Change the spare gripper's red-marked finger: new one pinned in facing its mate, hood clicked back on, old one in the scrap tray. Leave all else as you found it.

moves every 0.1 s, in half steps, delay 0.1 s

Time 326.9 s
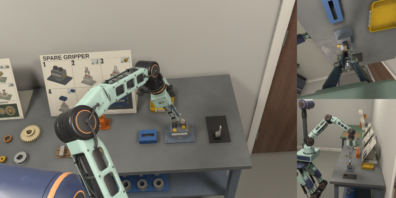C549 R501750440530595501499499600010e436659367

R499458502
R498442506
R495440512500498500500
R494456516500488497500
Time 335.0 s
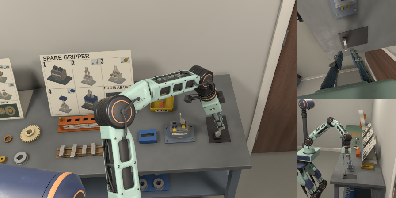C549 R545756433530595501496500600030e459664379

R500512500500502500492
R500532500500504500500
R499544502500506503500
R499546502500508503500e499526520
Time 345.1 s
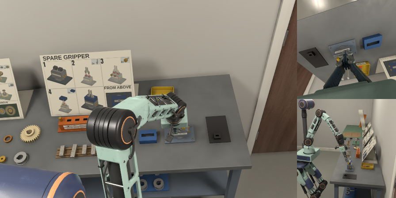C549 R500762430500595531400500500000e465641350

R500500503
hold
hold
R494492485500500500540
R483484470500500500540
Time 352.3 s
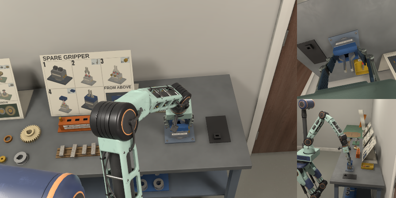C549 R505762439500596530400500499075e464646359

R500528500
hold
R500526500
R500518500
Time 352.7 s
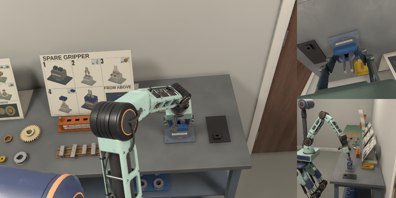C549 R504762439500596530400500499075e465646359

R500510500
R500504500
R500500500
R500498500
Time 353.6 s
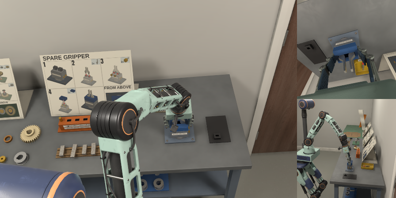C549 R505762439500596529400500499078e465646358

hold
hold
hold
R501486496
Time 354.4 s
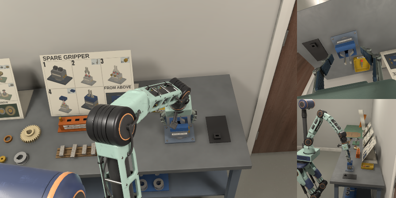C549 R504752436500596529400501499103e464643353

R500418440e506466411
R499432442e514472415
R502452454
R502472473
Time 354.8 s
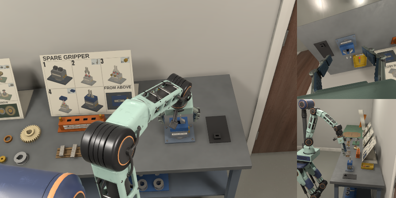C549 R505736424500596530400501499110e465635334

R502488488
hold
hold
hold
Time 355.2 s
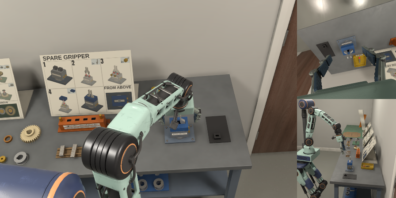C549 R505733422500596529400501499110e467634329

hold
hold
hold
hold
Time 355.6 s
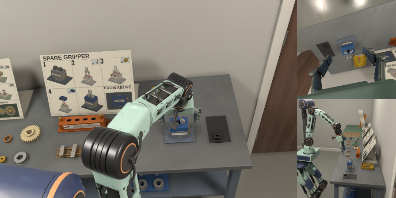C549 R505733422500596529400501499110e467634329

hold
hold
hold
hold
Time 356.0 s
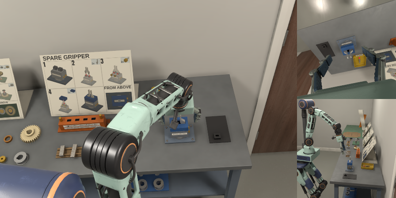C549 R505733422500596529400501499110e467634329

done
